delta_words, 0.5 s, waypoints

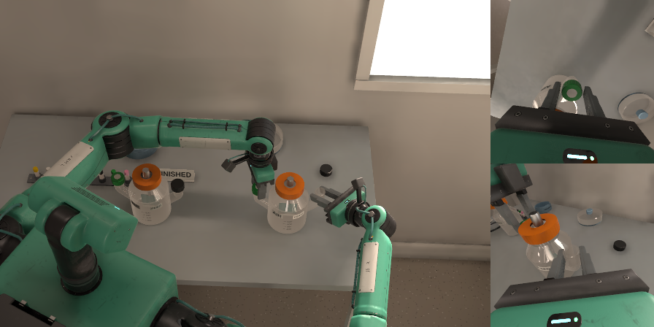R 216 1521 1141, -64 35 69, 73 0 68, 27. L 51 1504 1150, 0 100 0, -29 0 96, 44. Base. Camera 1641, 1 77 63, 100 -1 0

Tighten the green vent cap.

R right 0 tipaway 0 close 27 L right 0 ccw 57 B500500500
